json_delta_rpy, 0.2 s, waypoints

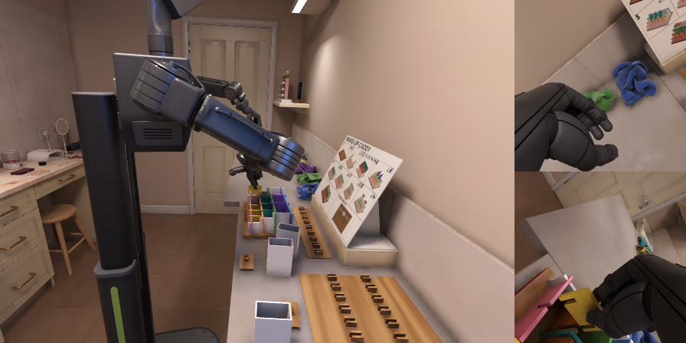R 373 172 118, 32 5 -95, 10 99 8, 0, tips 12 33 104, 19 45 105, 4 45 105, -9 36 47, -18 35 43. L 401 379 325, 0 0 -100, -100 0 0, 13, tips 13 -26 105, 20 -52 105, 5 -52 105, -9 -34 55, -18 -32 50. Base. Camera 146 -783 497, 23 93 -30, 97 -22 4

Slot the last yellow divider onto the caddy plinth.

{"right": {"position": {"x": 0.1, "y": 0.0, "z": -6.6}, "rotation": {"roll": -0.1, "pitch": -0.1, "yaw": 0.4}, "thumb": {"thumb_x": 4.0, "thumb_y": 29.0, "thumb_z": -16.0}, "index": {"index_x": -2.8, "index_y": -17.2, "index_z": -8.5}, "middle": {"middle_x": 0.3, "middle_y": -14.5, "middle_z": -8.8}, "ring": {"ring_x": -0.3, "ring_y": -0.6, "ring_z": 0.4}, "little": {"little_x": 0.5, "little_y": -0.8, "little_z": 0.7}}, "left": {"position": {"x": 0.0, "y": 0.1, "z": 0.0}, "thumb": {"thumb_x": -0.4, "thumb_y": 0.0, "thumb_z": -0.2}, "index": {"index_x": 0.0, "index_y": 0.0, "index_z": 0.2}, "middle": {"middle_x": -0.8, "middle_y": -0.7, "middle_z": 0.2}, "ring": {"ring_x": -0.1, "ring_y": 0.2, "ring_z": 0.1}, "little": {"little_x": 0.3, "little_y": 0.1, "little_z": -0.1}}, "base": {"forward": -0.1, "left": 0.0, "turn_left": 0.0}}
